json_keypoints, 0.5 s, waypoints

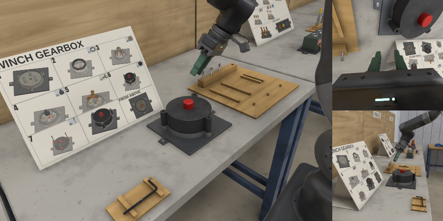R 534 -139 122, 37 38 -85, -20 92 32, 32. Camera 85 465 464, 59 -59 -55, -73 -68 -6
{"arm": {"points": [489.3, -184.2, 224.2, 539.0, -163.1, 113.9, 528.3, -114.8, 130.6]}}

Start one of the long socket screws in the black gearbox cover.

{"arm": {"points": [535.5, -219.8, 232.7, 580.9, -196.9, 121.6, 537.2, -180.9, 116.9]}}
